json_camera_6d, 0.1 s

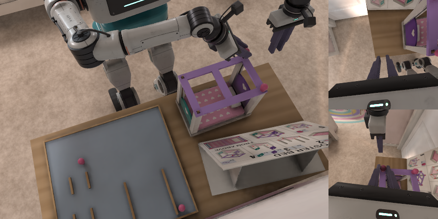R 264 -191 863, 67 12 73, 26 88 -39, 22. L 400 -222 947, 5 48 87, -94 32 -12, 20. Base. Camera 963, -1 -40 -92
{"right": {"position": [0.264, -0.191, 0.863], "rotation": [0.695, -0.450, -0.561, 0.262, 0.885, -0.385], "gripper": 0.022}, "left": {"position": [0.400, -0.222, 0.947], "rotation": [0.339, 0.815, -0.470, -0.940, 0.319, -0.125], "gripper": 0.020}, "base": [0.000, 0.000, 0.000]}

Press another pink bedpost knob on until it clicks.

{"right": {"position": [0.264, -0.189, 0.867], "rotation": [0.694, -0.450, -0.562, 0.262, 0.885, -0.386], "gripper": 0.000}, "left": {"position": [0.400, -0.222, 0.947], "rotation": [0.339, 0.815, -0.470, -0.940, 0.319, -0.125], "gripper": 0.020}, "base": [0.000, 0.000, 0.000]}
